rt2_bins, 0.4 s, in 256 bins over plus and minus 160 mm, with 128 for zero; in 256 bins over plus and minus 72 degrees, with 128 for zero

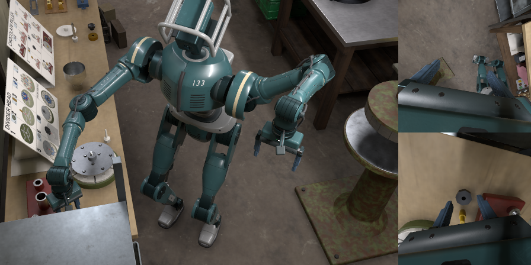R 630 -191 46, 0 0 -100, 91 -42 0, 56. L 354 434 414, 0 0 -100, 0 -100 0, 110. Base. Camera 1233 568 1426, -62 -28 -73, -45 89 4

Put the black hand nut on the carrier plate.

0 127 130 107 128 128 129 125 128 128 128 128 128 128 0 128 128 128
